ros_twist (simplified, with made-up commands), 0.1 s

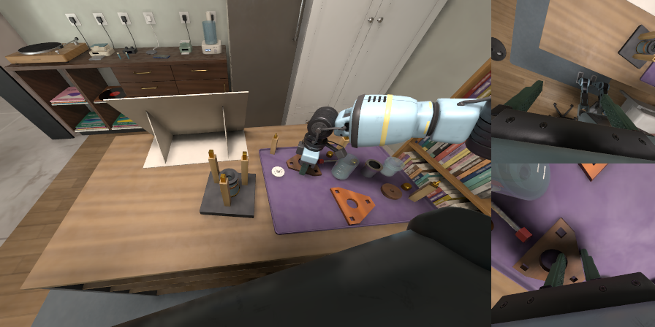R 516 -333 17, 0 0 -100, -79 62 0, 30. L 329 300 383, 0 0 -100, 0 -100 0, 110. Base. Camera 196 -20 505, 62 -17 -76, -26 -97 0

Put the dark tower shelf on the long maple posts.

right_twist: {linear: {x: 0.000, y: 0.000, z: 0.000}, angular: {x: 0.00, y: 0.00, z: 0.00}}
right_gripper: {position: 0.000}
left_twist: {linear: {x: 0.000, y: 0.000, z: 0.000}, angular: {x: 0.00, y: 0.00, z: 0.00}}
left_gripper: {position: 0.110}
cmd_vel: {linear: {x: 0.000, y: 0.000}, angular: {z: 0.00}}
